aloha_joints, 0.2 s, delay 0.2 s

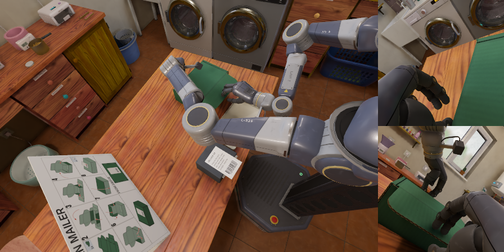R joints 10 58 -122 102 -23 -101 113, 454 15 895, 66 2 -75, 75 2 66, 21, tips 15 29 124, 24 65 125, 6 65 125, -10 40 66, -21 39 59. L joints 13 74 -85 37 104 -39 -39, 709 35 899, 11 -13 -99, -66 73 -17, 19, tips 15 -30 124, 23 -63 125, 7 -64 125, -10 -40 66, -22 -39 60. Torso joints 596. Base. Camera 200 472 1550, 39 -31 -87, -75 -65 -10
[0.226, 1.291, -1.485, 0.640, 1.820, -0.681, -0.676, 0.20, 0.015, -0.030, 0.124, 0.023, -0.063, 0.125, 0.007, -0.064, 0.125, -0.010, -0.040, 0.066, -0.022, -0.039, 0.060, 0.183, 1.014, -2.133, 1.773, -0.407, -1.765, 1.976, 0.22, 0.015, 0.029, 0.124, 0.024, 0.065, 0.125, 0.006, 0.065, 0.125, -0.010, 0.040, 0.066, -0.021, 0.039, 0.059, 0.596, 0.000, 0.000, 0.000]

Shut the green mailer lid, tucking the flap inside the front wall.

[0.224, 1.289, -1.482, 0.633, 1.822, -0.681, -0.682, 0.20, 0.015, -0.030, 0.125, 0.023, -0.064, 0.125, 0.007, -0.064, 0.125, -0.010, -0.040, 0.065, -0.021, -0.039, 0.060, 0.155, 0.965, -2.194, 1.606, -0.518, -1.735, 2.077, 0.21, 0.015, 0.029, 0.125, 0.024, 0.065, 0.125, 0.006, 0.063, 0.125, -0.010, 0.040, 0.065, -0.021, 0.039, 0.060, 0.596, 0.000, 0.000, 0.000]
